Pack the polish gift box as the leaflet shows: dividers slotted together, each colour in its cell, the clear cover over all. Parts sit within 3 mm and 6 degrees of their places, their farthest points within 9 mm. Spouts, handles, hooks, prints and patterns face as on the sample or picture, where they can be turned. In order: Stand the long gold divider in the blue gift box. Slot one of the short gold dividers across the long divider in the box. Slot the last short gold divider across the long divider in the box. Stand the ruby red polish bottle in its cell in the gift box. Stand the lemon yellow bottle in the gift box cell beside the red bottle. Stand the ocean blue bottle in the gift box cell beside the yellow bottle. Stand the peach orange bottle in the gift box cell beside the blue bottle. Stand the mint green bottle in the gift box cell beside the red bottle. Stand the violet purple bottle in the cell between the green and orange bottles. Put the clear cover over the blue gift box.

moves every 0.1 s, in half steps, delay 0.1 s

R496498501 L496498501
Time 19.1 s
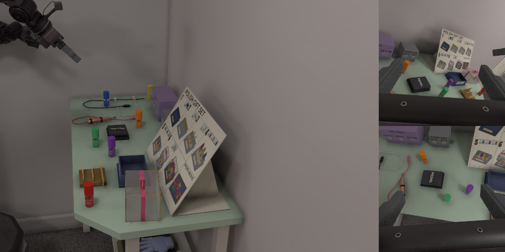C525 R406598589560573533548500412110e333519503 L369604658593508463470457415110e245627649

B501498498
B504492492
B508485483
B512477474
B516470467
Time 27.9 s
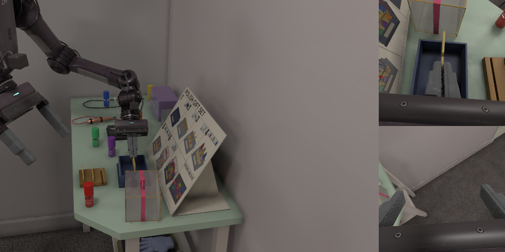C525 R439598422566573484476500403110e327519409 L463670544516568429402500478002e385611622

L498510501e497506490
L499510502499500498500
L497510503
L496510501
L498510501
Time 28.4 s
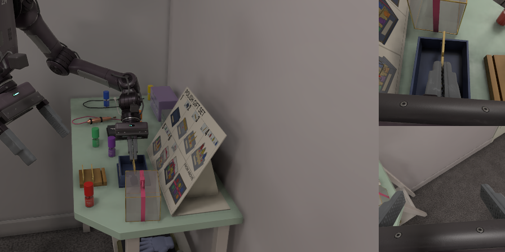C525 R439598422566573484476500403110e327519409 L463673544516568428402500479002e384612621

L498510501
L500510500
L498510501
L499508502
L497510503
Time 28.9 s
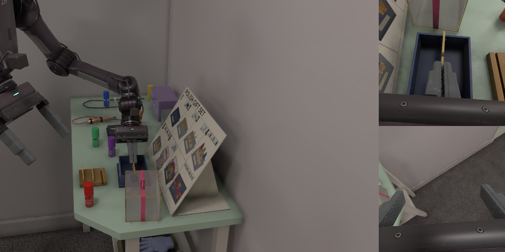C525 R439598422566573484476500403110e327519409 L463677544516568428402500479002e385613620

L498510501
L498510501
L499510502
L499510502
Le507496502
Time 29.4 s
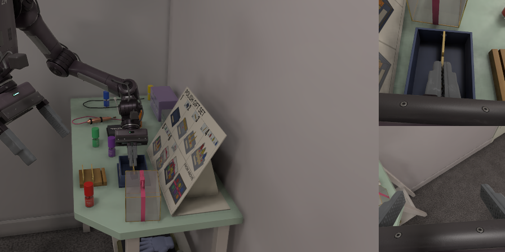C525 R439598422566573484476500403110e327519409 L463680544516568428402500479002e385613619

hold
hold
L498500501500500500512
hold
hold
hold
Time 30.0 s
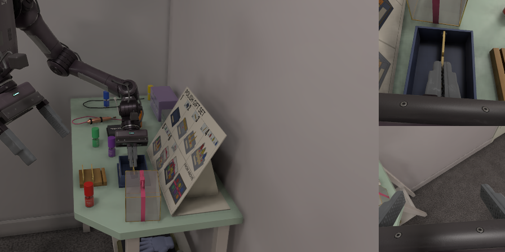C525 R439598422566573484476500403110e327519409 L463680544516568428402500479002e386612620

hold
L499498502
hold
hold
hold
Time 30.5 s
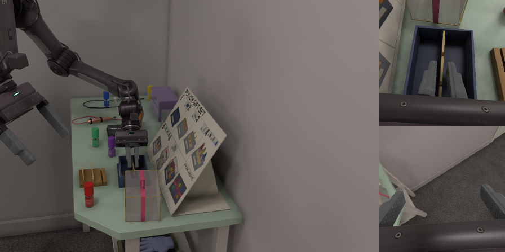C525 R439598422566573484476500403110e327519409 L463680544516568428402500479014e386613620

hold
L498498501
L498488501
L498476501500500500504
L499458502
L492446502
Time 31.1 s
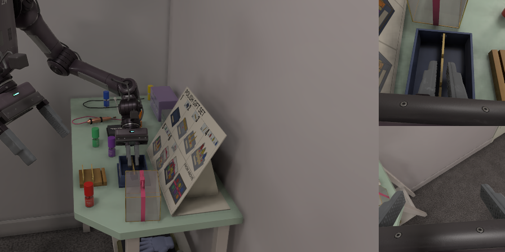C525 R439598422566573484476500403110e327519409 L463677544516568428402500479014e385612621

L467450501500498500500
L439462498500496500500
L418482497500494500500e429500529
L411500499500494500500e422498525
L409512499500494500500e423494523
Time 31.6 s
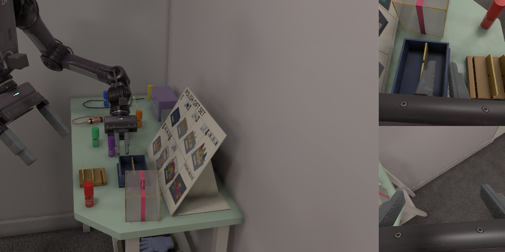C525 R439598423566573484476500403110e327519409 L452667544518568429403500476018e374610628

L415516498498496501500e429488521
L429516498498496501500e444488515
L446514498e457490509
L463510500
L475506500500500500500
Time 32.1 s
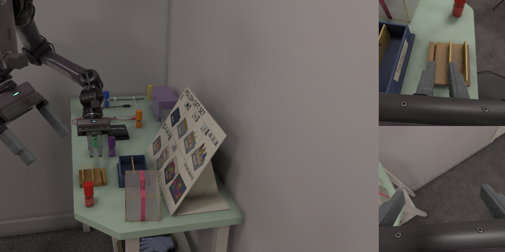C525 R439598423566573484476500403110e327519409 L430671543520568430404500472018e355607634

hold
L496500501
hold
hold
L500508492
L502520483
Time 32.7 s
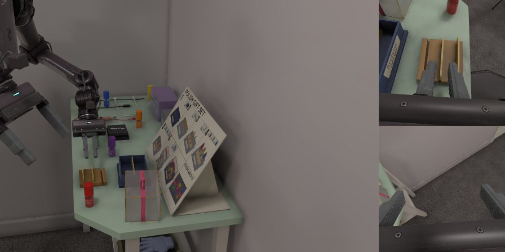C525 R439598423566573484476500403110e327519409 L428673542520568430404500472018e355607634

L505526480
L506528482
L503524487502500499500
L502518491
L499510496
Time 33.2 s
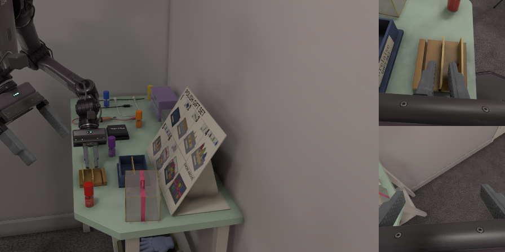C525 R439598422566573484476500403110e327519409 L430679538520569430404500472018e356611629

hold
hold
L499500502500498500482
hold
L498498501
hold
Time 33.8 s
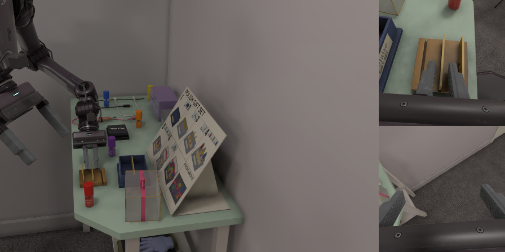C525 R439598422566573484476500403110e327519409 L430680538521569430404500471018e356612629

hold
hold
hold
hold
L499488502
L499476502
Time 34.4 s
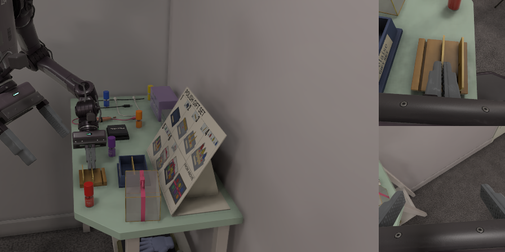C525 R439598422566573484476500403110e327519409 L430679538521569430404500471002e356611629

L499470502
L499466502500496500500
L502466501498486501500e480496501
L507470502498478501500
L512474505500470500500
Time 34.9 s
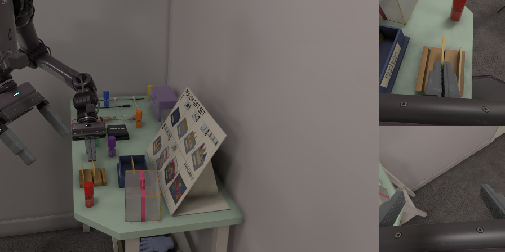C525 R439598423566573484476500403110e327519409 L430671538526568432407499465002e354610631

L516478506499464498500
L519482507499464498500
L521484509500464500500
L523486510500464500500e466512472
L526490512500464500500e469514469
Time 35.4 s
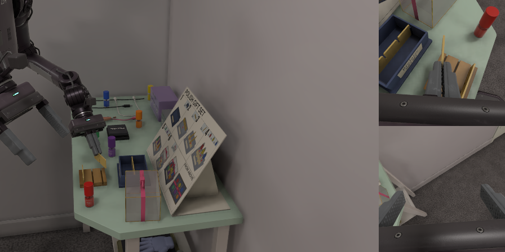C525 R439598422566573484476500403110e327519409 L436666540548568445426499433002e343611626

L526494512500464500500e489508482
L526498512502462499500e508504498
L526500512501462498500e521506501
L524500512499464498500e527510499
L524500514499464498500e531512494
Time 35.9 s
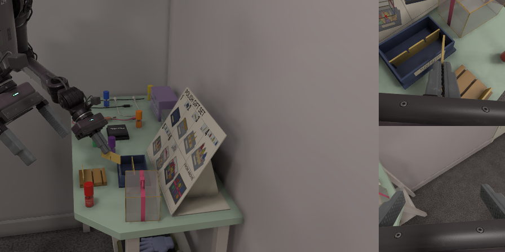C525 R439598422566573484476500403110e327519409 L443665542563568464450500413002e343612624

L524502514500464500500e538516488
L524504514500464500500e545518482
L523506515500462500500e550520478
L523506515500462500500e555520473
L523506515500464500500e558520468
